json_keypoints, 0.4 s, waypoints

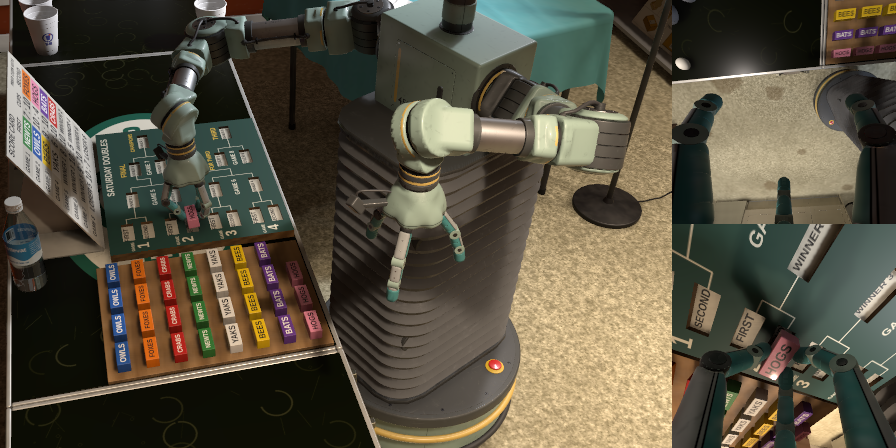R 502 -251 750, -6 10 -99, -91 41 10, 25, tips 0 -25 146, 14 11 145, -14 11 145. L 496 364 1043, 0 0 -100, 0 -100 0, 142, tips 0 82 147, 71 -41 147, -71 -41 147. Base. Camera 1267 1039 1928, -52 -57 -63, -76 65 5
{"right": {"points": [509.4, -263.1, 869.1, 522.1, -259.9, 747.7, 481.4, -241.6, 752.2], "thumb": [0.0, -25.0, 146.4], "index": [14.4, 11.1, 145.0], "middle": [-14.4, 11.1, 145.0]}, "left": {"points": [496.2, 364.4, 1163.3, 496.0, 283.4, 1043.3, 495.9, 445.5, 1043.3], "thumb": [0.0, 82.0, 146.6], "index": [71.1, -41.0, 146.5], "middle": [-71.1, -41.1, 146.5]}, "base": [0.0, 0.0, 0.000]}

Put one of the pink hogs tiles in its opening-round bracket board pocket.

{"right": {"points": [511.3, -262.7, 866.6, 517.3, -256.5, 745.9, 489.9, -244.2, 749.0], "thumb": [0.0, -18.1, 144.5], "index": [12.2, 7.5, 143.7], "middle": [-12.2, 7.5, 143.8]}, "left": {"points": [496.1, 365.2, 1163.0, 496.1, 284.2, 1042.9, 495.9, 446.3, 1043.0]}, "base": [0.7, 0.3, 0.001]}
